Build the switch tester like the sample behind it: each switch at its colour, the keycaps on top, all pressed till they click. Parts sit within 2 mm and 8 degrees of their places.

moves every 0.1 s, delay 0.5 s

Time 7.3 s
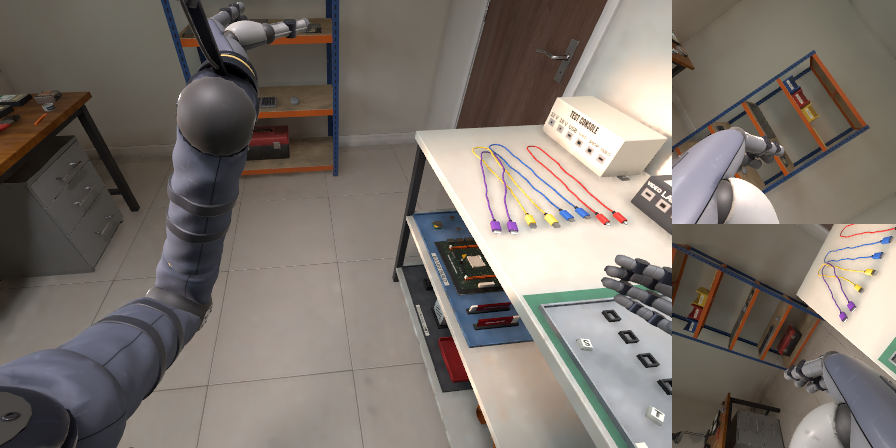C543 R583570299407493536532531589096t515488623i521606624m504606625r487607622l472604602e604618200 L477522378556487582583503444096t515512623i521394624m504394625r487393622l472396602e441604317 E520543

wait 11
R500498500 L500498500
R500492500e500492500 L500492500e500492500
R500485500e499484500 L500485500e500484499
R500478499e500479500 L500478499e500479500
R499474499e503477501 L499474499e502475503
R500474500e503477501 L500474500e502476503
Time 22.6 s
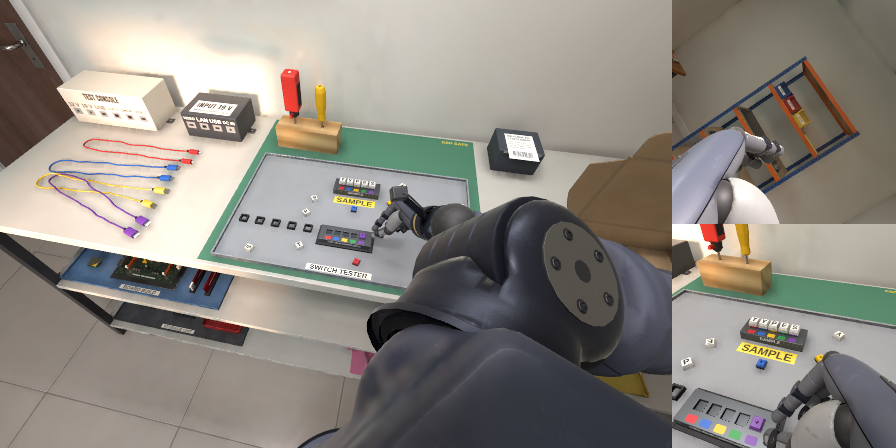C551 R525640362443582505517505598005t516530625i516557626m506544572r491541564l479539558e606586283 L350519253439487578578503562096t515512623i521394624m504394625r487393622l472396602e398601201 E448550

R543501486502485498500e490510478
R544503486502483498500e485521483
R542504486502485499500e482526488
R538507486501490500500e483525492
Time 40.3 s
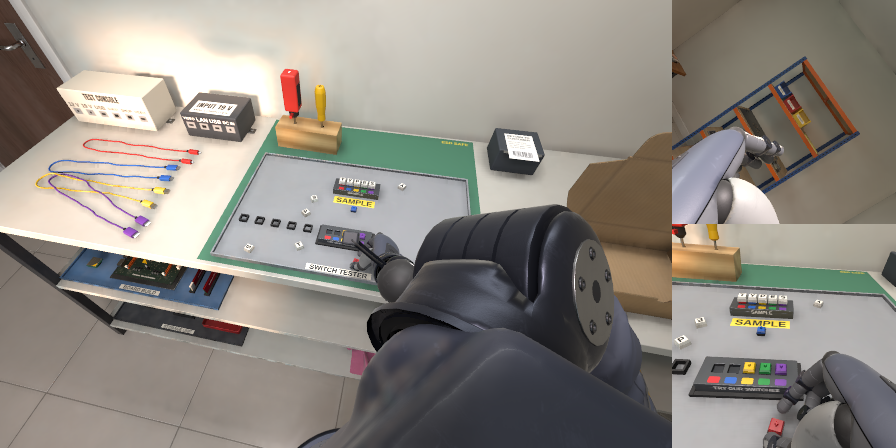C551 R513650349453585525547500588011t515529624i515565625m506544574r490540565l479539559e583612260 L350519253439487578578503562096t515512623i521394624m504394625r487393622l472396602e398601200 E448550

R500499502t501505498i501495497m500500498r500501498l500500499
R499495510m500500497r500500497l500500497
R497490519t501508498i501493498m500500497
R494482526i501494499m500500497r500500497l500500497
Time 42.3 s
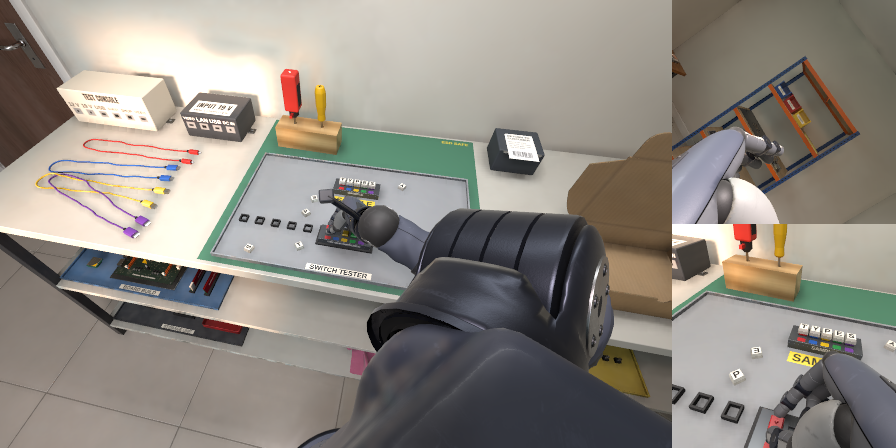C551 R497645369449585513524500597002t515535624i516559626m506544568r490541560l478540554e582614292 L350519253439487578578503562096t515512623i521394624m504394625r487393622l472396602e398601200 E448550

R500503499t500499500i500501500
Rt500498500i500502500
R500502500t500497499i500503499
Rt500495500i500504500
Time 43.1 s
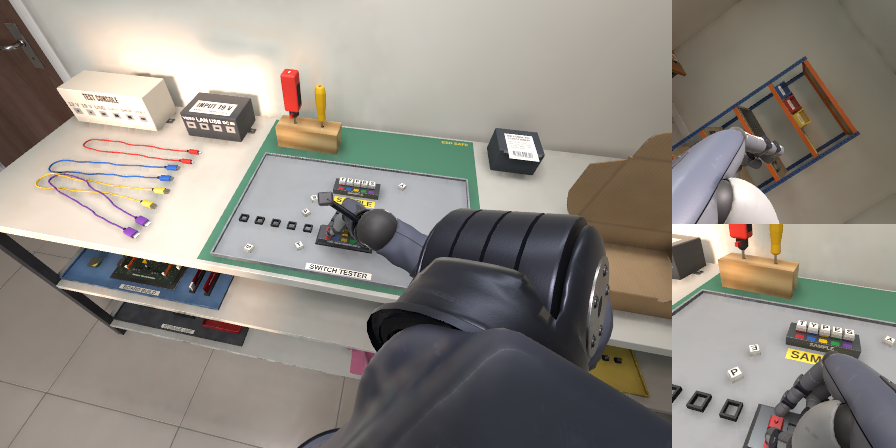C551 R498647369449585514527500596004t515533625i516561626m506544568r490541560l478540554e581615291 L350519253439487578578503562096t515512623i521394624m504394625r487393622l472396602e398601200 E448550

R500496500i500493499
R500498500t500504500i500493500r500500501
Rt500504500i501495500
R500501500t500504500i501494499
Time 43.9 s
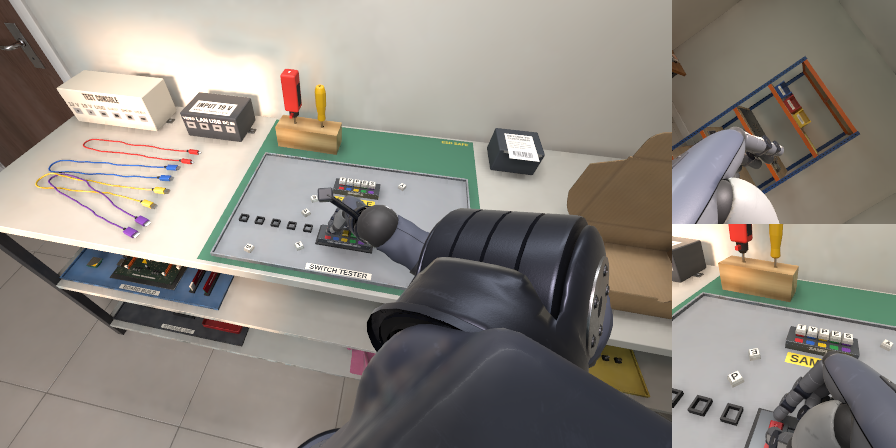C551 R498645369449585514527500596001t515534624i516557626m506544574r490540566l479539560e581614292 L350519253439487578578503562096t515512623i521394624m504394625r487393622l472396602e398601200 E448550

R502518499t500505498i501495498m500500498r500500498l500500498
R502522499m500500497r500500497
R501523499m500500497r500500497l500500497
R501523499i500496499m500500497r500500497
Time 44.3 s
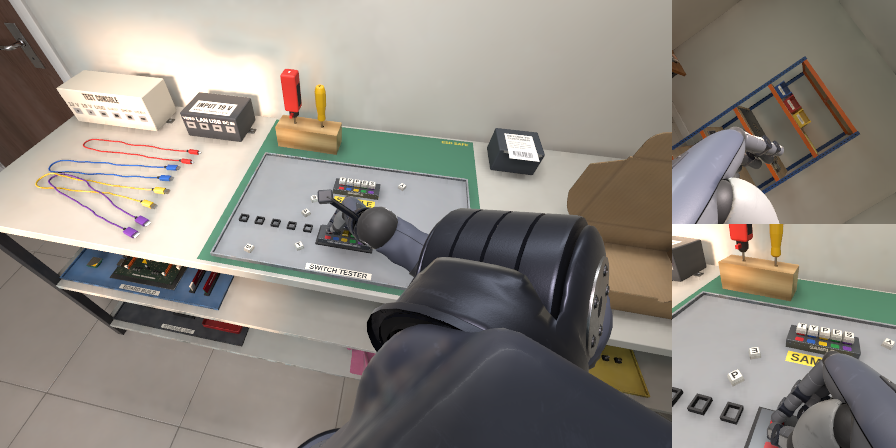C551 R497645369449585514527500596000t515538624i517551625m506544574r490540566l479539560e581615291 L350519253439487578578503562096t515512623i521394624m504394625r487393622l472396602e398601200 E448550

R501521499t499504499i500497499
R500507499t499501500i500499500m500500501r500500501l500500501e501498504
R499492500t500499500i500501500e503496510
R501484503t500497500i500502499e503495511
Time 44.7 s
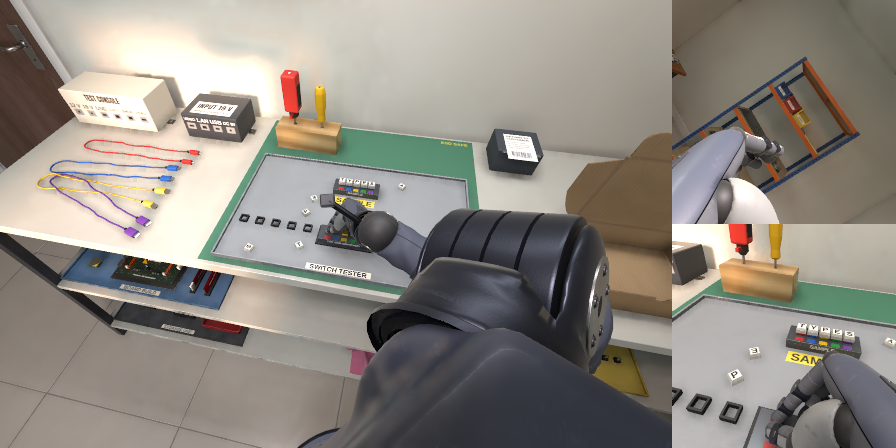C550 R497647371448584516526498596000t517538624i518551625m506544572r490540564l479539558e581615291 L350520253439487578578503562096t515512623i521394624m504394625r487393622l472396602e398601201 E448550

R505481507t500496500i500503499
R513486516t499491500i498512500m500500502r500500501l501500501
R520494526500499501500t498493500i498511501r500500502
R525500534i498508501m500500502l500500502e515482513
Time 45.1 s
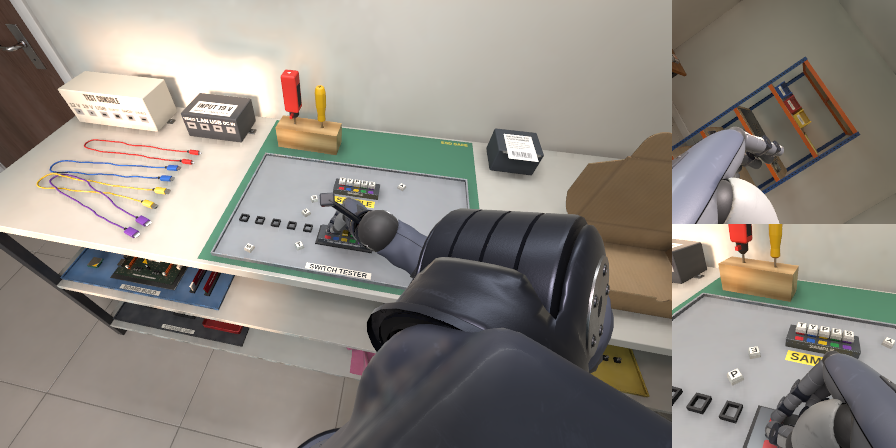C551 R498646370449585515527499596000t517538624i517552626m506544571r490540563l478539557e581615291 L350520253439487578578503562096t515512623i521394624m504394625r487393622l472396602e398601201 E448550

R526504536500499501500l500500501e513482514
R523508530i499502500r500500501e509488510
R517511521e504494506
R509514511501500500500e500500501
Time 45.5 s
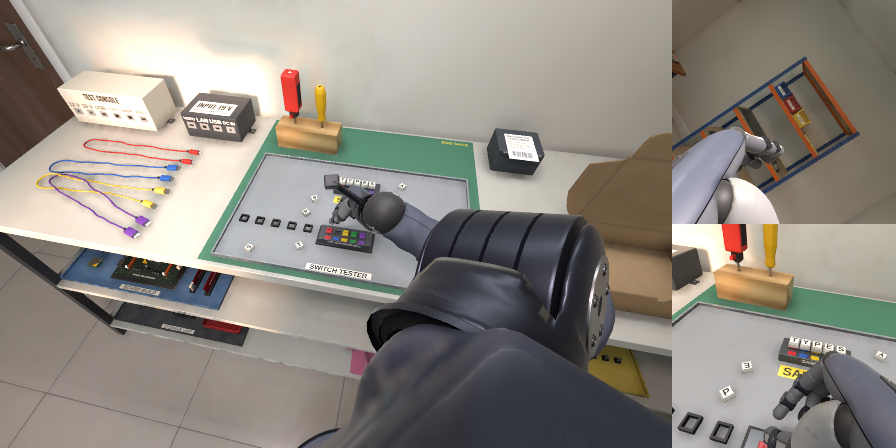C551 R501640375449585514526500596005t517532624i517559625m506544573r490540564l479539558e583612296 L350519253439487578578503562096t515512623i521394624m504394625r487393622l472396602e398601201 E448550

R503514504
R500509500
hold
hold
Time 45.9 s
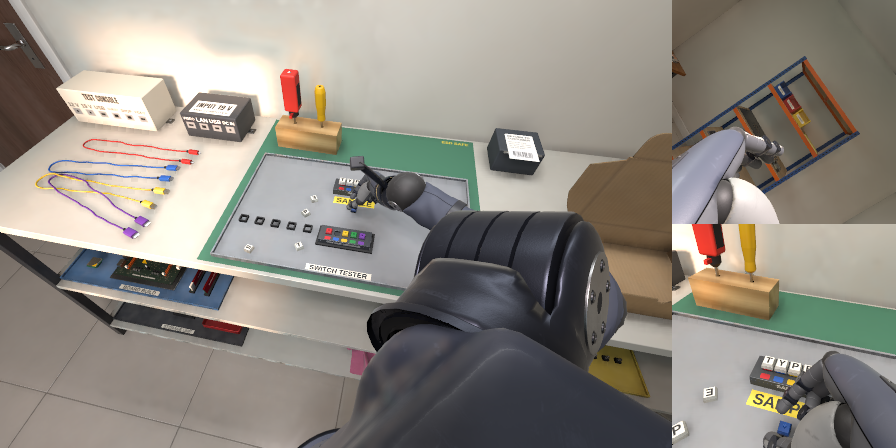C551 R511643388448584513525501597010t515529624i515564625m506544574r490540566l478539559e588605300 L350519253439487578578503562096t515512623i521394624m504394625r487393622l472396602e398601200 E448550

R500505499
R500510500
R500510500
R500507500t500504500i501496500
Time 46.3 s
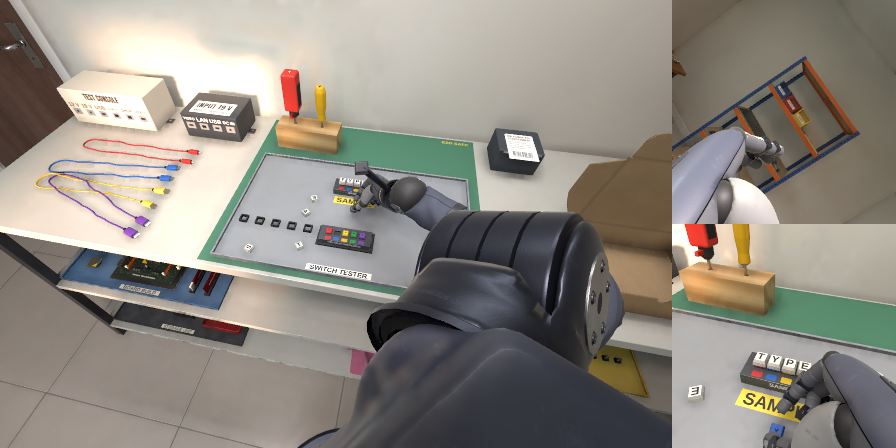C551 R513647390448584513525500597011t515529624i515565625m506544574r490540566l478539559e588606301 L350520253439487578578503562096t515512623i521394624m504394625r487393622l472396602e398601200 E448550

R500504500t500505500i501495500
R501502500i500495500
Rt499504500i500495500
Rt499502500i500495500
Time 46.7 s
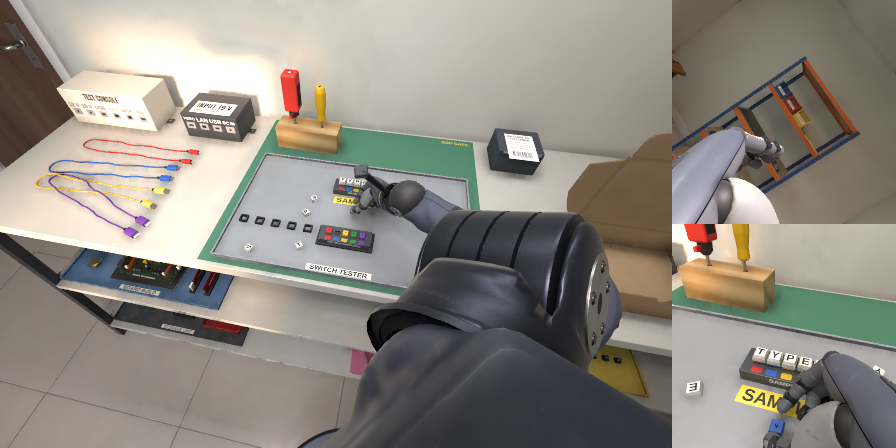C551 R513650390448584514525500597011t515529624i515565625m506544574r490540566l478539559e587607300 L350520253439487578578503562096t515512623i521394624m504394625r487393622l472396602e398601200 E448550

Rt500503499i501496499
R500499499t500504498i501496498m500500497r500500497l501500498
R500494499t500507498i501493498
R499487499m500500497r500500497l501500497
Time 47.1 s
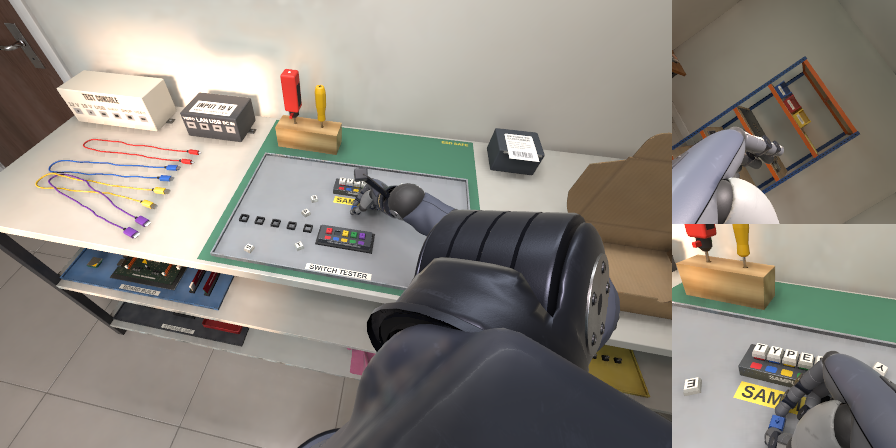C551 R513651390448584514525500597004t516533624i516560626m506544574r490540566l478539559e587607300 L350520253439487578578503562096t515512623i521394624m504394625r487393622l472396602e398601200 E448550

R496479494t501507499i501494499m500500497r500500497
R493474487m500500497r500501498l500501498e506495499
R487480473t501506499i501495498r500501498e503500490
R481491460r500501499e498508480
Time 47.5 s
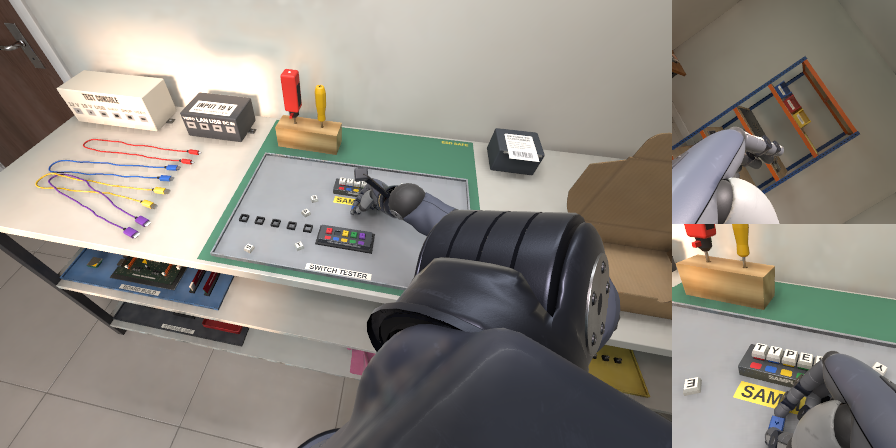C551 R513651390448584513525500597003t515533624i516559625m506544572r490540564l479539558e587607299 L350520253439487578578503562096t515512623i521394624m504394625r487393622l472396602e398601200 E448550

R479500458500499501500
R482505464
R489511478
R495514491
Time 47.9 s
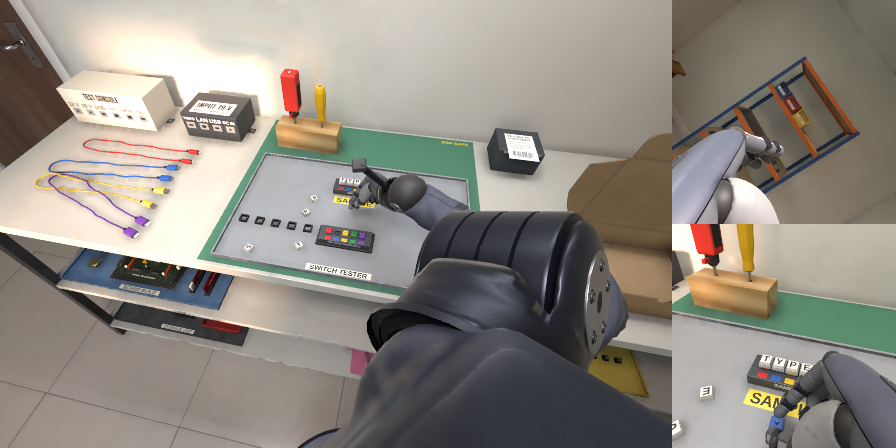C551 R511641386448584514525500597002t515534625i516558626m506544569r490540561l479540555e589606299 L350519253439487578578503562096t515512623i521394624m504394625r487393622l472396602e398601200 E448550

R499510498
hold
hold
R500500500
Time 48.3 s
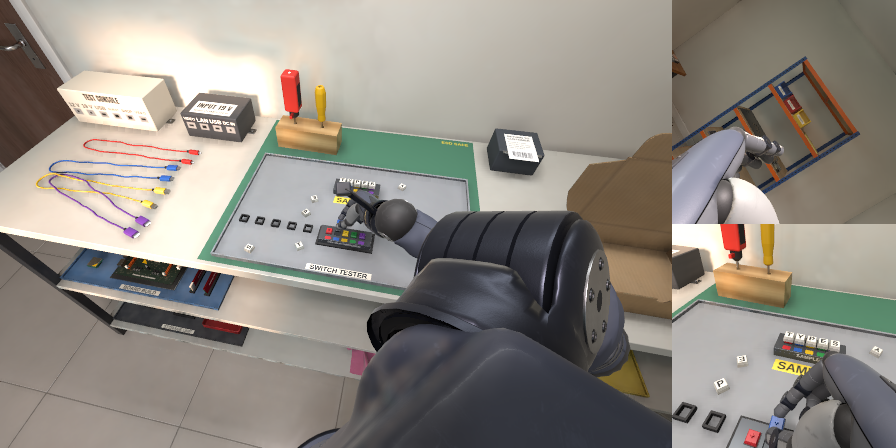C551 R503642369447584513524500597002t515534625i516558626m506544568r490541561l479540555e587610290 L350520253439487578578503562096t515512623i521394624m504394625r487393622l472396602e398601200 E448550

R500500500499500500500
R500502500497501500500
R500503501496502500500t501504499i500496499
R500503500t500501500i500499500
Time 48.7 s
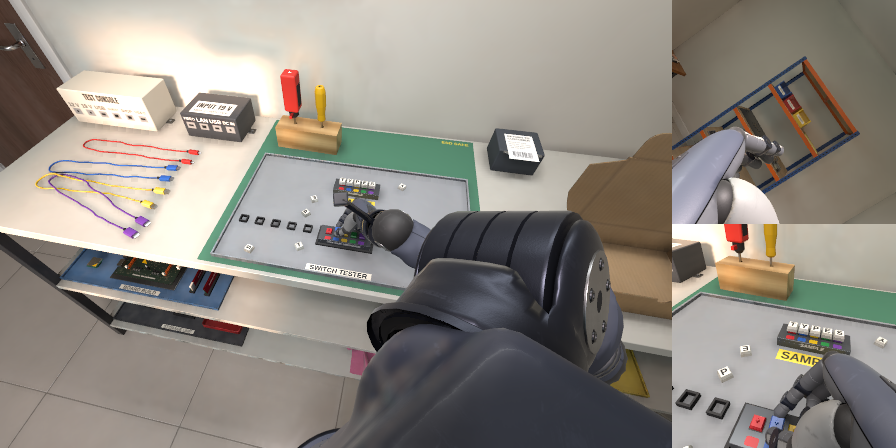C551 R502646368447584513524500597002t515534625i516558626m506544568r490541561l479540555e585612287 L350520253439487578578503562096t515512623i521394624m504394625r487393622l472396602e398601200 E448550

R500503500t500499500i500501500
Rt500498500i500502500
R500501500t500497500i500503500
Rt500496500i500505500
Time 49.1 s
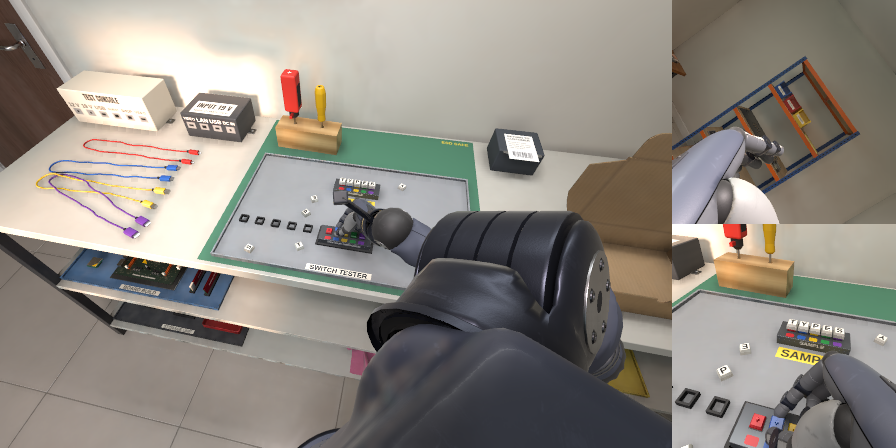C551 R502646368447584511525503597002t515534625i516558626m506544568r490541561l479540555e585612288 L350520253439487578578503562096t515512623i521394624m504394625r487393622l472396602e398601200 E448550

Ri499506500m500500502r500500502l500500502
R500497500m500499504l500499503
R500493500t500506499i500497500m500500506r500499505l500499504
R500493500t500508499i500495500
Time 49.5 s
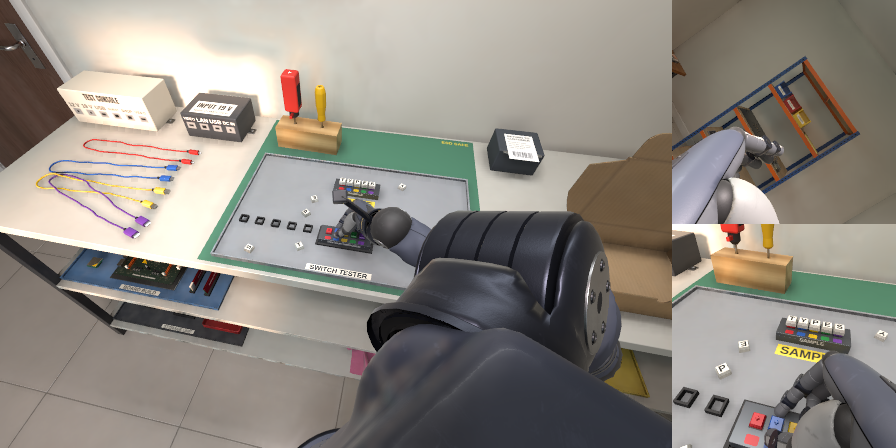C551 R502647368447584511526504597005t515532625i516560626m506544568r490541561l479540555e585612288 L350520253439487578578503562096t515512623i521394624m504394625r487393622l472396602e398601200 E448550

R500496500i500495500
Rt500504500i500495500e503498503
Rt500503500i501495500
R500501500t500503500i501494500
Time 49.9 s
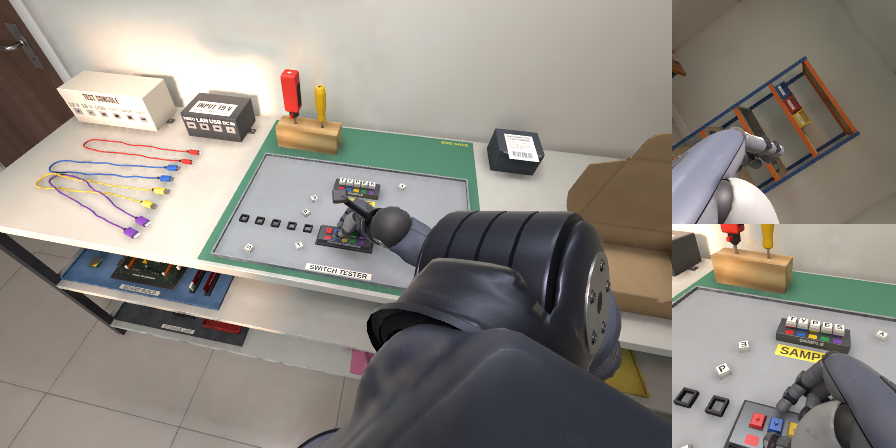C551 R502646368447584511526504597010t515529625i515565626m507543571r490541563l478539557e585612288 L350520253439487578578503562096t515512623i521394624m504394625r487393622l472396602e398601200 E448550

R500502500t500504500i501494500
R501506500
R501511499t499504500i500497499
R501514499499500500500t500503499i501495499m500500499r500501499
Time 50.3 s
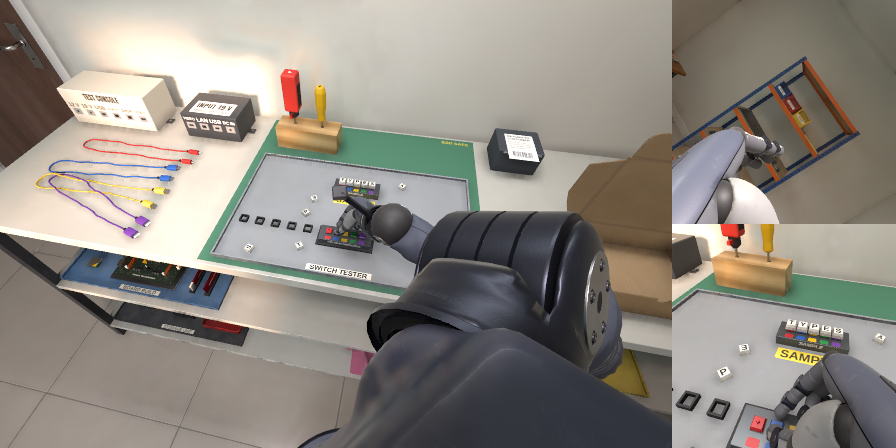C551 R502645368447584511526504597000t515537624i516558626m507544574r490540566l478539559e585612289 L350520253439487578578503562096t515512623i521394624m504394625r487393622l472396602e398601200 E448550

R502518499t499505498i501494498m500500497r500500498l501500498
R502520499r500500497
R501522499i500494498m500500497r500500497l501500497
R501523499m500500497r500500497
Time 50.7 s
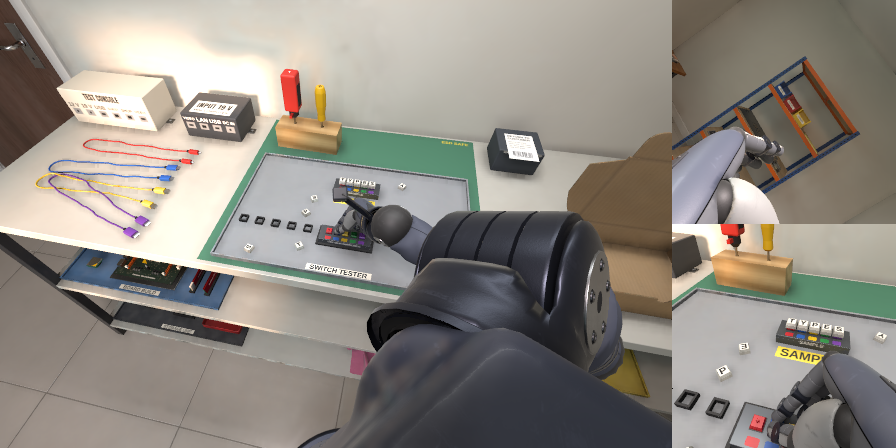C551 R502646368447584511526504597000t516539625i517553626m507544575r490540566l478539559e585612289 L350519253439487578578503562096t515512623i521394624m504394625r487393622l472396602e398601200 E448550

R501520498t498505499i500496499
R500507498t499502500i500499500m500500501r500500501l500500501
R498492499t500499500i500501500m500500502e501498507
R494484499498501499500t500497500i500501500e499499510
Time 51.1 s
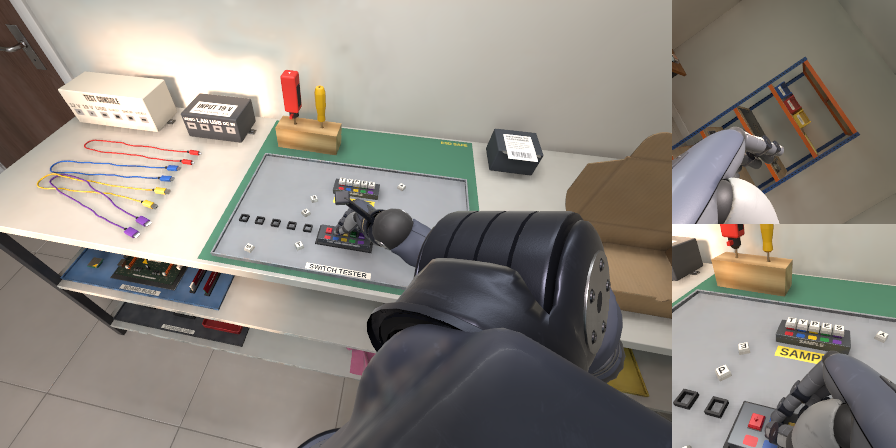C550 R502647370445583512525502597000t518538625i517552626m507544572r490540563l479539558e585612289 L350520253439487578578503562096t515512623i521394624m504394625r487393622l472396602e398601201 E448550

R490481497500499500500t500495500i500503500e497500511
R488487495501494499500t499490500i498517501m500500502r500500501l500500501e502495514
R487493496501488498500r500500502l500500502e507488517
R487498498501484498500t498494500i498511499m500500502
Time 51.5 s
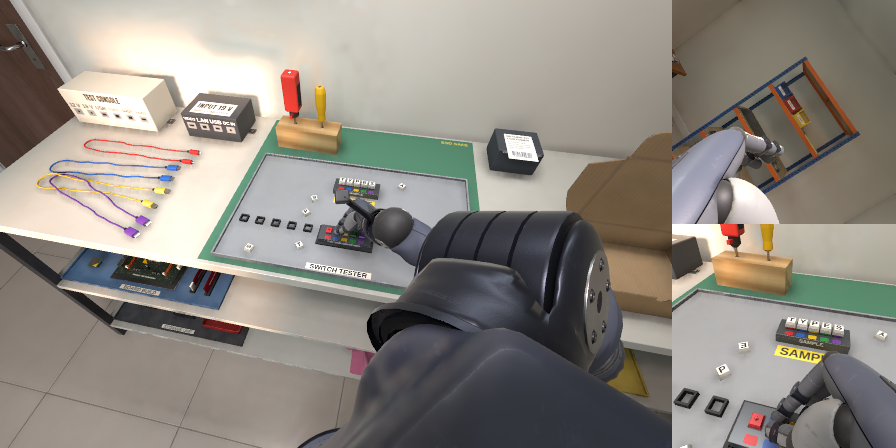C551 R503646369446584511526504597000t517539625i517553626m507544570r491540562l479539557e585612288 L350520253439487578578503562096t515512623i521394624m504394625r487393622l472396602e398601201 E448550

R486500498501483498500r500500502
R484500497501483497500
R481500496501482497500
R481500496501482498500
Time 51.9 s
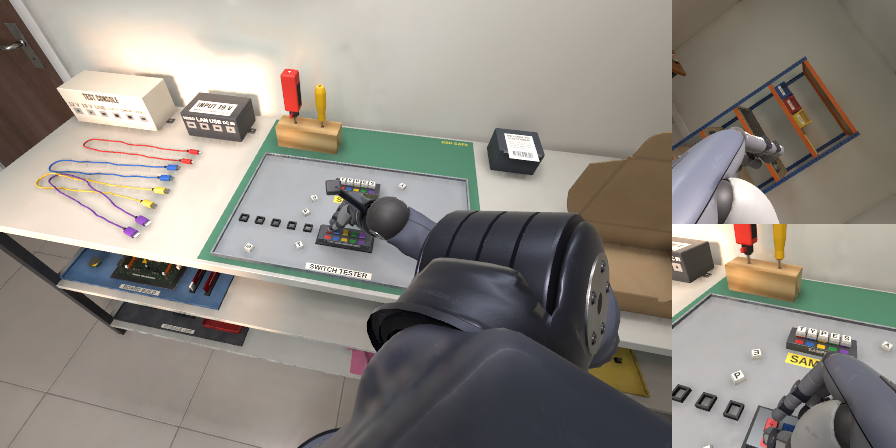C551 R499640367447584509523504597002t517533625i517555627m507544572r491540563l479539557e585611293 L350519253439487578578503562096t515512623i521394624m504394625r487393622l472396602e398601201 E448550

R482500496501483498500
R484502496501483498500
R485503497501483498500e499480528
R485507497501487498500e495488523
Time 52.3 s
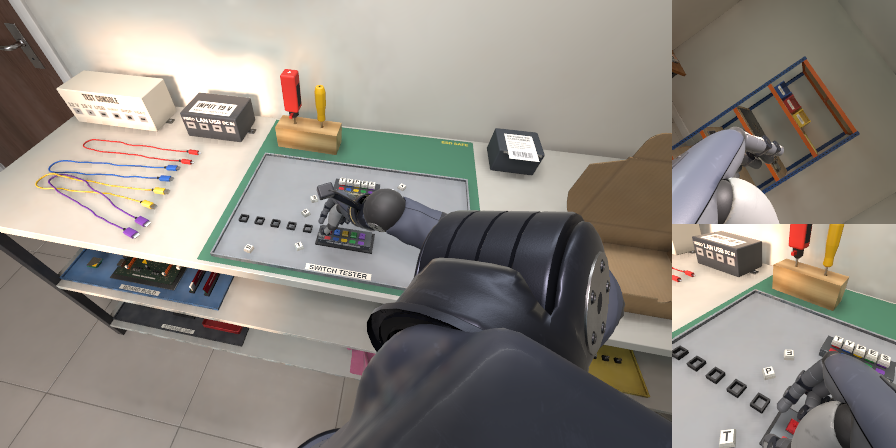C551 R493640365449586497498502600013t515527625i515566626m507544574r491540566l479539559e588605302 L350520253439487578578503562096t515512623i521394624m504394625r487393622l472396602e398601200 E448550

R485511496501492499500e491499513
R490515497e493506504
R497516499500499500500e496507498
R500510499
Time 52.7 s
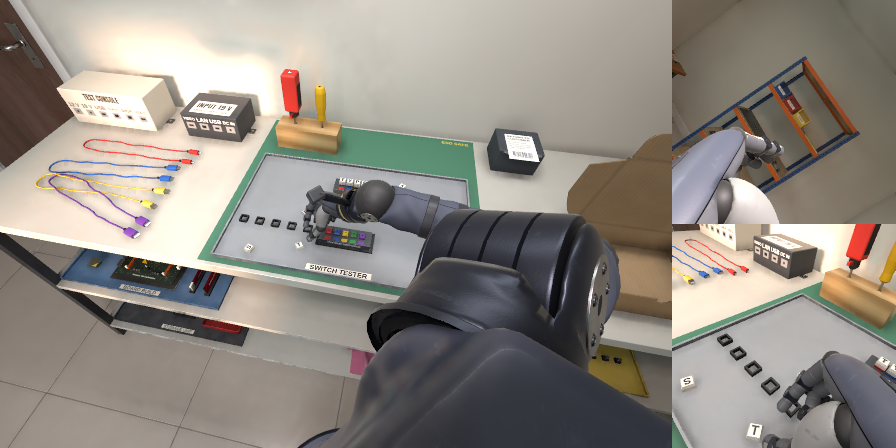C551 R484641363456588485469501595013t515527625i515566626m507544574r491540566l479539559e588598314 L350520253439487578578503562096t515512623i521394624m504394625r487393622l472396602e398601200 E448550

hold
hold
hold
R500504501
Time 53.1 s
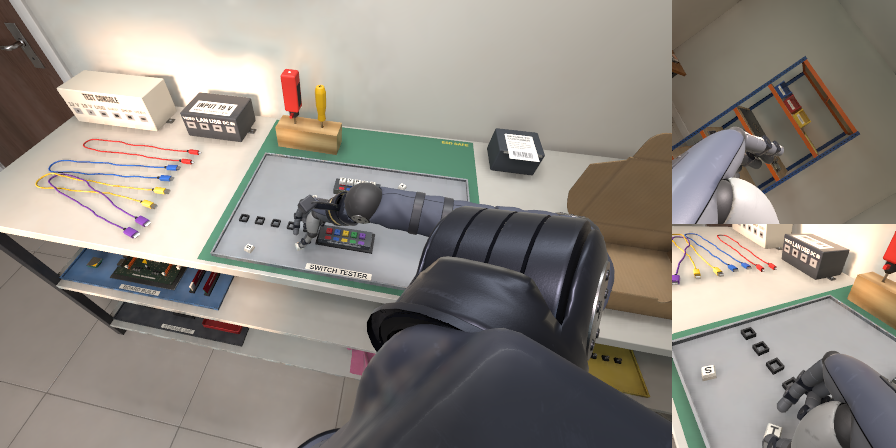C551 R479646361459589481459500591013t515527625i515566626m507544574r491540566l479539559e586596320 L350520253439487578578503562096t515512623i521394624m504394625r487393622l472396602e398601200 E448550

R501509501
R500509500
R500507500t500507500i501495500
R500504500i501494500
R500502500t500507500i501494500
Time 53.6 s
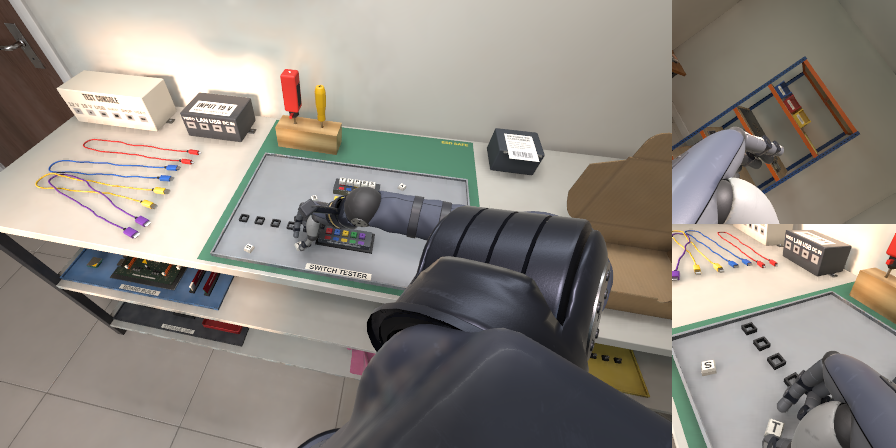C551 R479648361459589481459501591013t515527625i515566626m507544574r491540566l479539559e585597320 L350520253439487578578503562096t515512623i521394624m504394625r487393622l472396602e398601200 E448550

Rt499508499i500494500
Rt499509499i500494500
Rt499505498i500497499
R500501501t500509497i501494497m500499499r499501498l500500499
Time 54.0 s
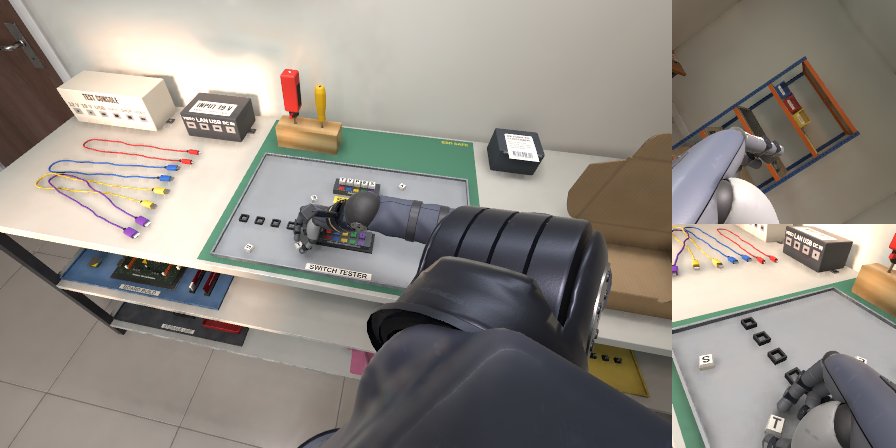C551 R479651362459589481459501591011t515528625i515565626m507544574r491540566l479539559e584599319 L350520253439487578578503562096t515512623i521394624m504394625r487393622l472396602e398601200 E448550

R500496501m500500497r500500497l500500497
R501488501r500500497
R505478502t500507499i501495499m500500497r500500497l500500498
R509474503500502500500m500500497l500501498
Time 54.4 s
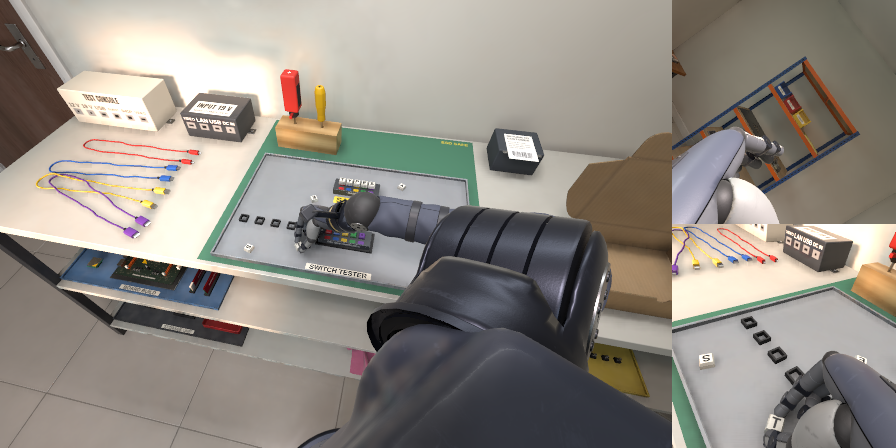C551 R479651362459589481459501591005t516531626i516559626m507544574r491540566l479539559e584599319 L350520253439487578578503562096t515512623i521394624m504394625r487393622l472396602e398601200 E448550

R510480503500508500500r500501498
R511490503500515500500t501506498
R512496504500518500500
R513497504500519500500
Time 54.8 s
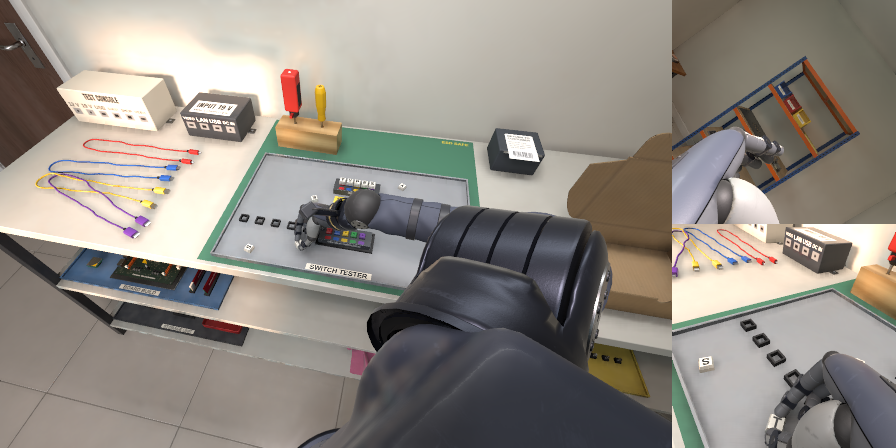C551 R480649362459589481459501591004t515533625i516559625m507544571r490540563l479539557e585597319 L350520253439487578578503562096t515512623i521394624m504394625r487393622l472396602e398601200 E448550

R515498505501519500500
R515499505501518500500e496516481
R515500505500518500500e494514485
R513500504500518500500
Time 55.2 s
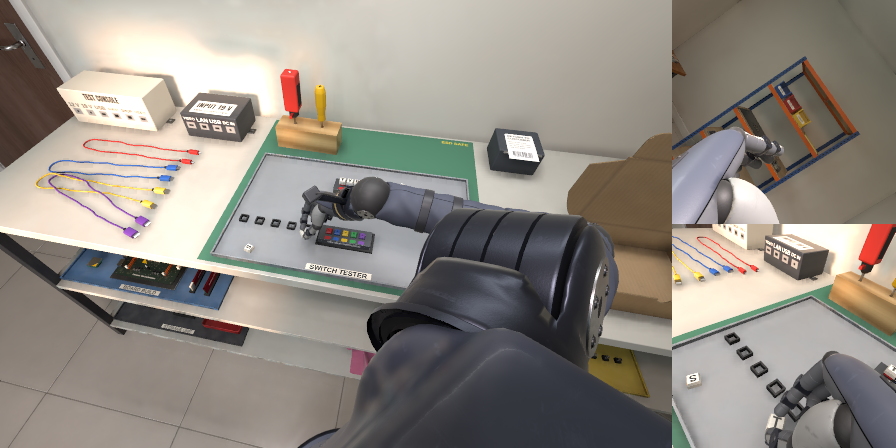C551 R484641364457589486470501595003t515534625i516560626m507544569r490541561l478540555e587597316 L350520253439487578578503562096t515512623i521394624m504394625r487393622l472396602e398601200 E448550

R511501503500516500500
R509502503500513499500
R508506503500508499500
R507510503
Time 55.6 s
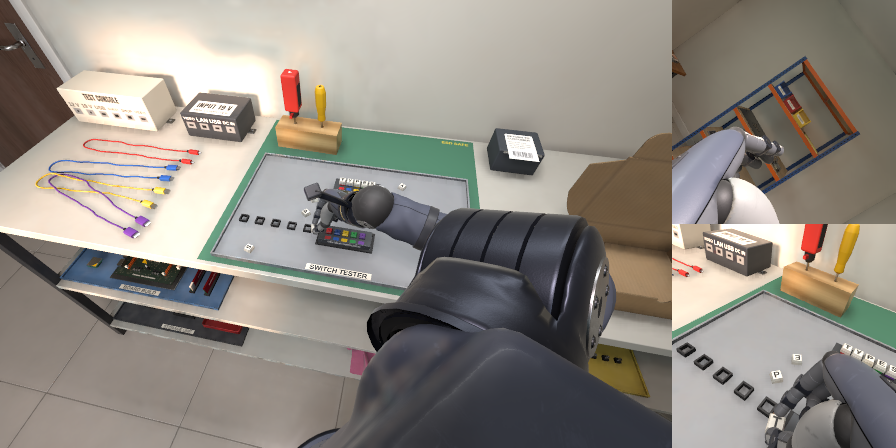C551 R490640366454589499498500600003t515534625i516560626m507544569r490541561l478540555e586605307 L350520253439487578578503562096t515512623i521394624m504394625r487393622l472396602e398601200 E448550

R505508502
R502503501
hold
hold
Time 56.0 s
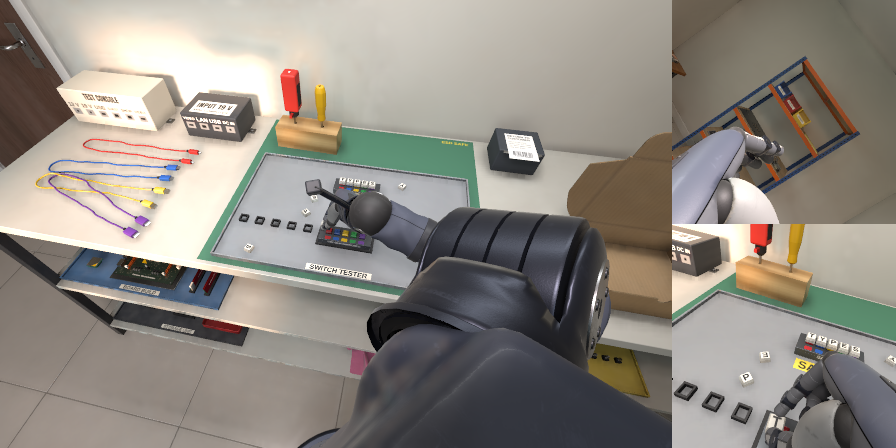C551 R495640368456589510522500598003t515534625i516560626m507544569r490541561l478540555e582611301 L350519253439487578578503562096t515512623i521394624m504394625r487393622l472396602e398601200 E448550

R500502499500502500500
R500505499500503500500
R500506499
R500505500
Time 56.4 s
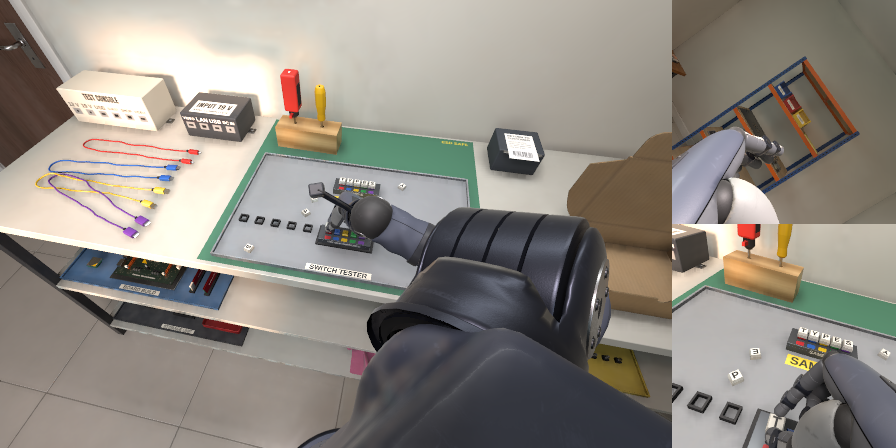C551 R497643369456589511524500597003t515534625i516560626m507544569r490541561l478540555e582612299 L350519253439487578578503562096t515512623i521394624m504394625r487393622l472396602e398601200 E448550

hold
hold
hold
R500503500501498500500t501508498i501491497
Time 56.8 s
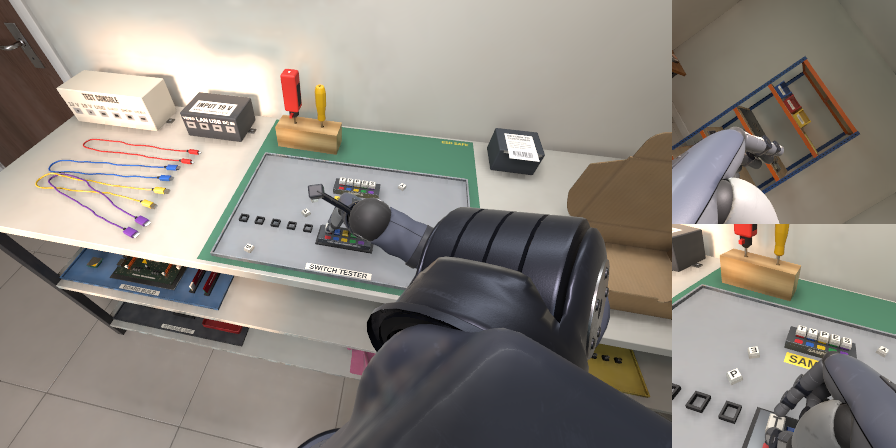C551 R497644369456589512526500596003t515534625i516560626m507544569r490541561l478540555e581613298 L350519253439487578578503562096t515512623i521394624m504394625r487393622l472396602e398601200 E448550

R501505499503496499500t502517495i503482494
R501508498504494498500t503528489i505473487m500500498r499501499l500500499
R501511498505492498500t503536483i506466481m500500497r499501498l500501498
R501513498505492498500m500500497r500501497e509493496
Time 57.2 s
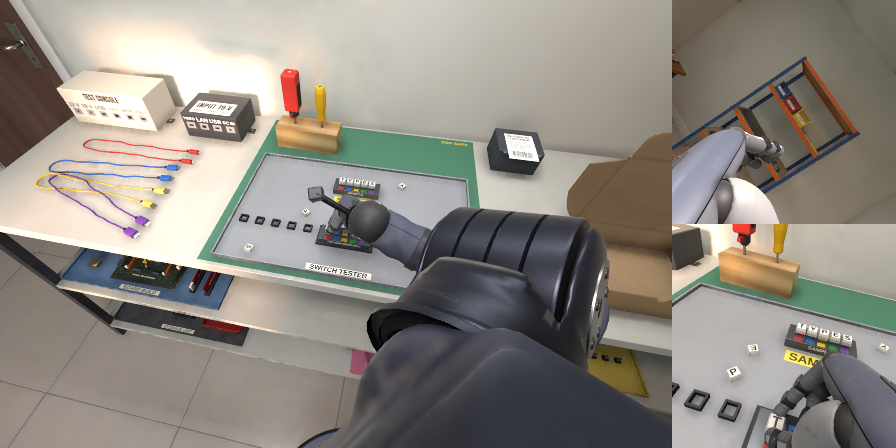C551 R497645369456589512527500596004t515533625i516560626m507544569r490541561l478540555e581613298 L350519253439487578578503562096t515512623i521394624m504394625r487393622l472396602e398601200 E448550

R501515497504493498500m500500497l501501498e508494496
R501517497503494497500t501535483r500501498l500501498
R501519497503494497500t501534483m500501498r500501498
R501519498
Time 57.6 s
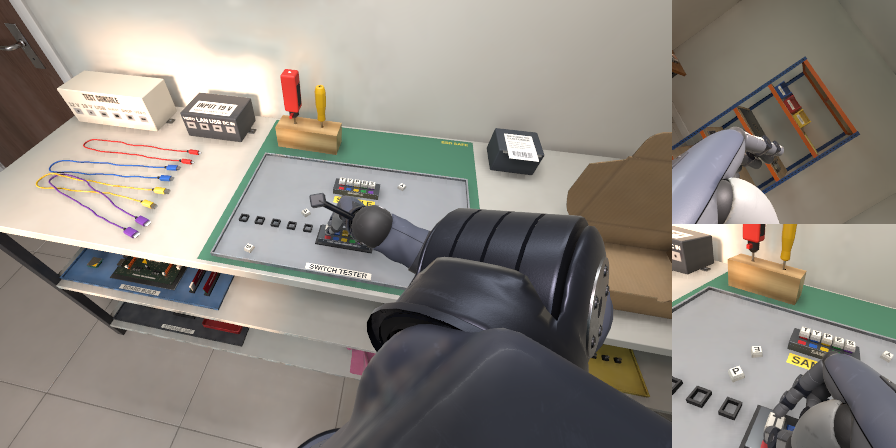C551 R497646369457589514520494598002t517534625i516558626m507544567r490542560l478540554e582612297 L350519253439487578578503562096t515512623i521394624m504394625r487393622l472396602e398601201 E448550

R501518499498499498500
hold
hold
R499510501t499517494i503480493
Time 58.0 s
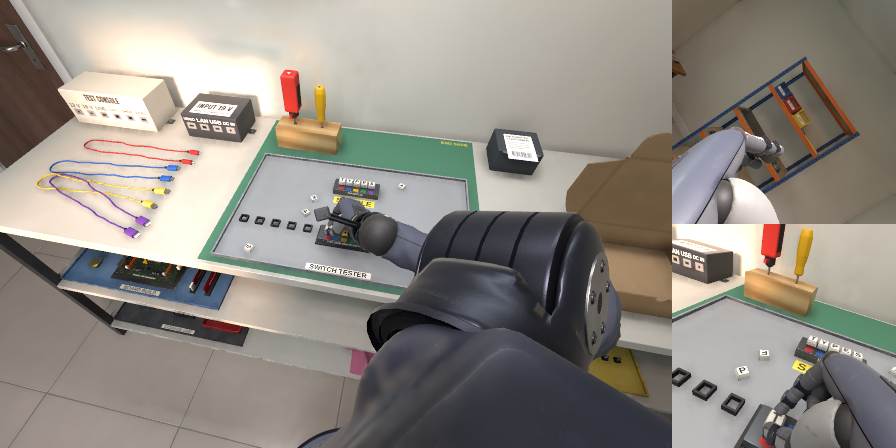C551 R497646369456588518510485598001t520537624i516560626m507544564r490543557l478542552e586609296 L350520253439487578578503562096t515512623i521394624m504394625r487393622l472396602e398601201 E448550

R498503503t499500500i500499500
R498502503t500499500i500501500
R499501502t500499500i499503500
R499495501t501499499i500504500
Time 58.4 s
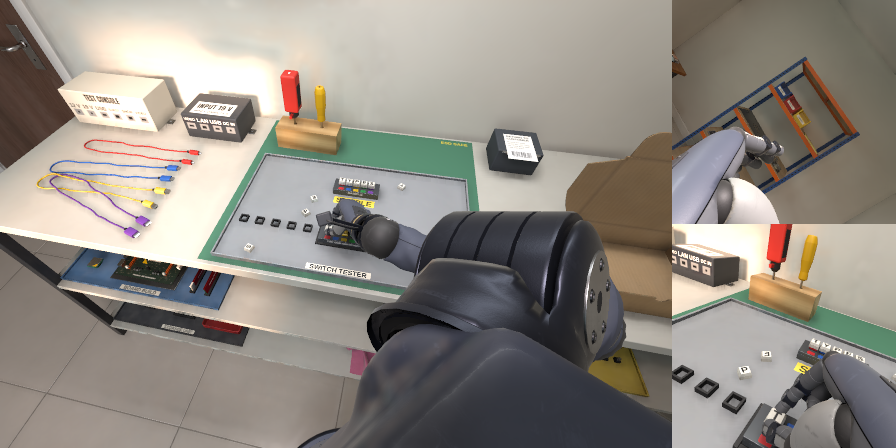C551 R497647369456588519507482598000t522538623i516561626m507545563r490543556l478542551e587609296 L350520253439487578578503562096t515512623i521394624m504394625r487393622l472396602e398601201 E448550

R498490501t499495500i500506500m500500502r500499502l500499501
R494486500t496493500i499503499m500498506r500500504l501498505
R488486498t495494500i499501499m500500506r500499504l500499503e494501511
R478490495499504499500t496497500m500499504r500497504l501498503e480513514
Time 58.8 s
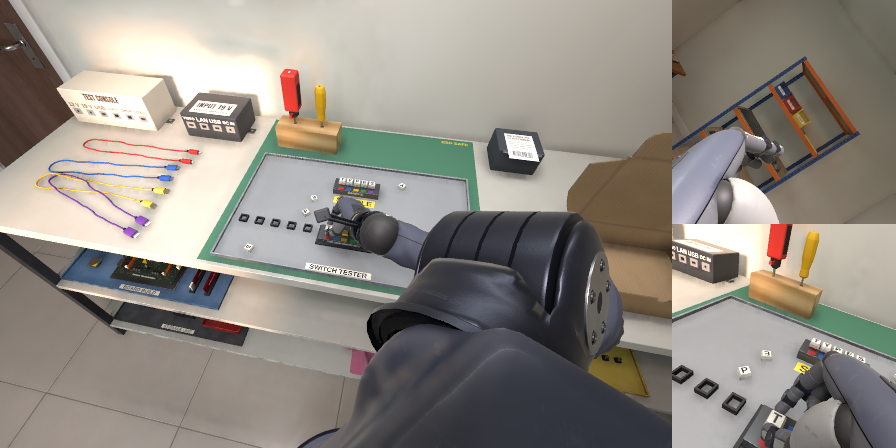C551 R497646369457589517507485599005t521534624i516562626m507545563r490543556l478542551e587608296 L350519253439487578578503562096t515512623i521394624m504394625r487393622l472396602e398601200 E448550

R468495493497508499500m500500502r500498504l501498503
R459498492495512499500t499500501i500499500m499500502r500498503
R453500491494514498500m499500502r500500502
R451501490494515498500t499500500m500500502r500500502l500500502
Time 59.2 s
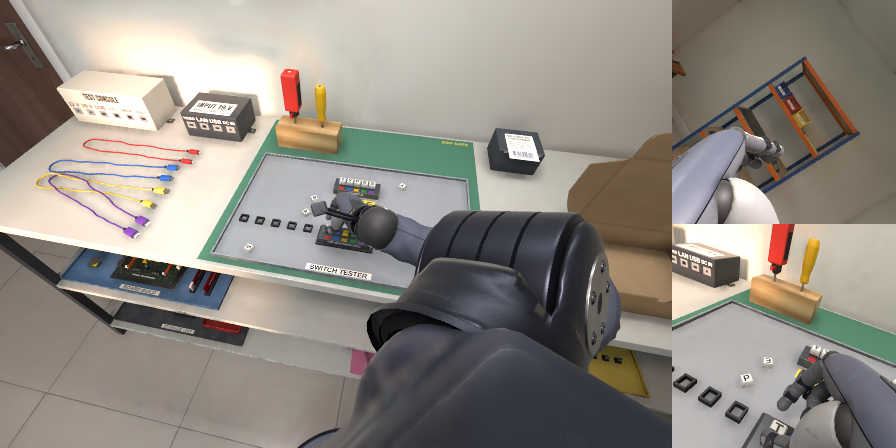C551 R496642369458589517507485599012t519529624i515567626m507544567r490542559l478540554e587608298 L350519253439487578578503562096t515512623i521394624m504394625r487393622l472396602e398601200 E448550

R451501489494515498500m500500502
R453502490493515498500m500500502r500500502e429512504
R457503491494514498500m500500502l500501501
R463507492496510499500m500500502
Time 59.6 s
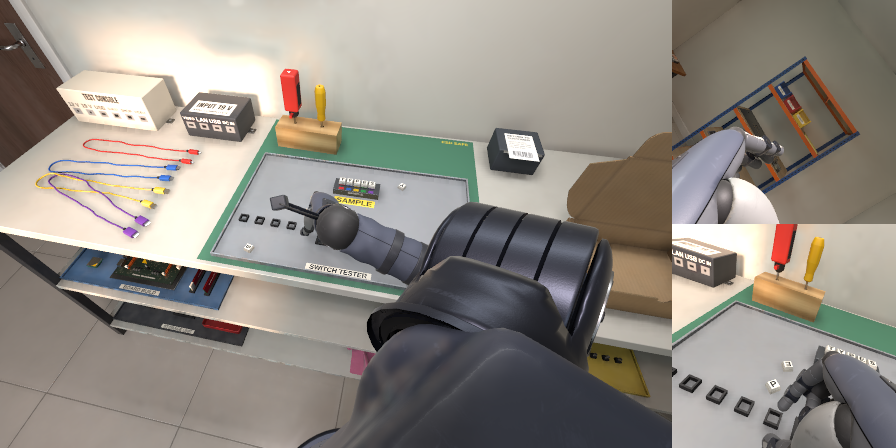C551 R481639366461591518521490597014t516527624i515567625m506544570r490540564l479538557e571618303 L350519253439487578578503562096t515512623i521394624m504394625r487393622l472396602e398601200 E448550

R470512493
R483515496499501500500
R495516499
R500510500
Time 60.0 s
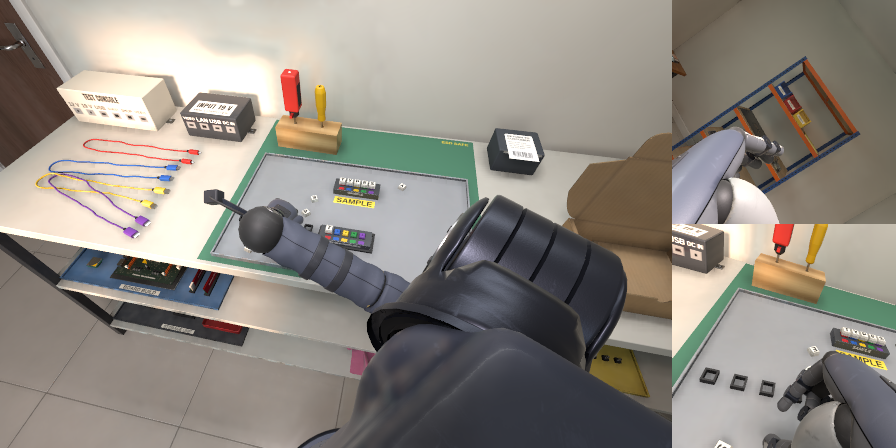C551 R460641361468593517542498591013t515527624i515567625m506544573r490540566l479538559e539628306 L350520253439487578578503562096t515512623i521394624m504394625r487393622l472396602e398601200 E448550

R501504500
hold
hold
R501504500
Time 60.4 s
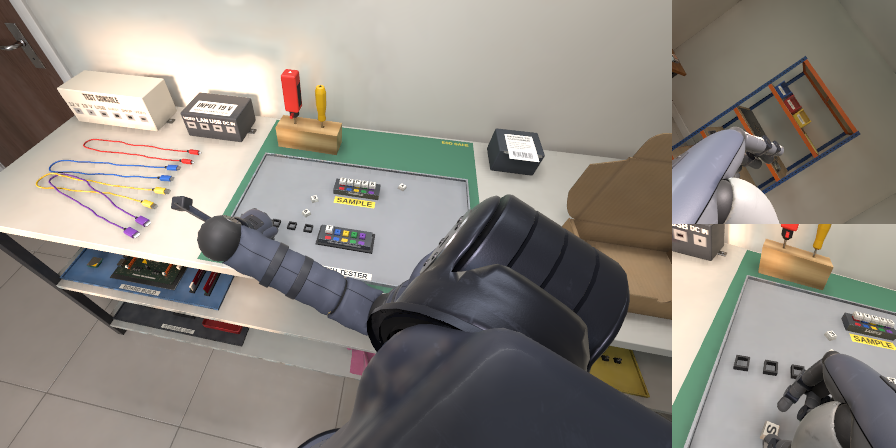C551 R450646359470594516548500588013t515527624i515567625m506543574r490540566l479539560e524628304 L350520253439487578578503562096t515512623i521394624m504394625r487393622l472396602e398601200 E448550

R501509500
R501509500
R500507500t500503500i500496500
R500504500t500504500i500495500
